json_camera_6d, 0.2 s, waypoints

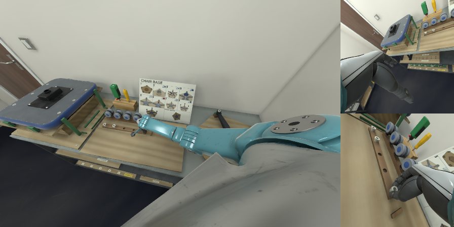R -192 116 802, 0 67 74, -49 -65 58, 14, tips 15 32 125, 21 62 126, 4 61 125. L -538 275 252, 0 67 74, 56 62 -55, 96, tips 15 12 123, 21 -106 124, 4 -106 125. Base. Head -34 48. Camera 720, 0 -67 -74
{"right": {"position": [-0.192, 0.116, 0.802], "rotation": [-0.874, 0.360, -0.326, -0.486, -0.652, 0.583], "gripper": 0.014, "thumb": [0.015, 0.032, 0.125], "index": [0.021, 0.062, 0.126], "middle": [0.004, 0.061, 0.125]}, "left": {"position": [-0.538, 0.275, 0.252], "rotation": [0.828, -0.416, 0.375, 0.560, 0.616, -0.554], "gripper": 0.096, "thumb": [0.015, 0.012, 0.123], "index": [0.021, -0.106, 0.124], "middle": [0.004, -0.106, 0.125]}, "base": [0.000, 0.000, 0.000], "head": [-0.595, 0.838]}

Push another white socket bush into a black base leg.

{"right": {"position": [-0.192, 0.113, 0.798], "rotation": [-0.874, 0.360, -0.326, -0.486, -0.652, 0.583], "gripper": 0.000, "thumb": [0.016, 0.049, 0.119], "index": [0.020, 0.052, 0.122], "middle": [0.004, 0.056, 0.123]}, "left": {"position": [-0.538, 0.276, 0.252], "rotation": [0.828, -0.416, 0.375, 0.560, 0.616, -0.554], "gripper": 0.096, "thumb": [0.015, 0.012, 0.123], "index": [0.021, -0.106, 0.124], "middle": [0.004, -0.106, 0.125]}, "base": [0.000, 0.000, 0.000], "head": [-0.593, 0.838]}
